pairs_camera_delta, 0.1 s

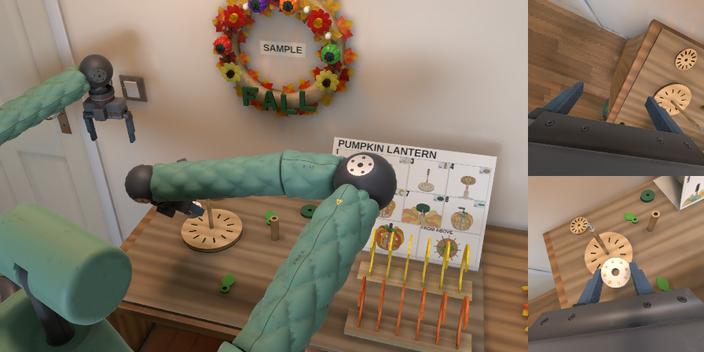R -189 84 1364, 39 32 86, 84 27 -48, 47. L -444 -115 1535, 5 82 57, 98 6 -17, 110. Camera 1022, -5 -82 -57

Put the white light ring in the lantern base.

R: position x=+12 y=-54 z=+26 rotation rx=+0.4 ry=+0.0 rz=-0.2 grip=-10 | L: position x=+0 y=+0 z=+0
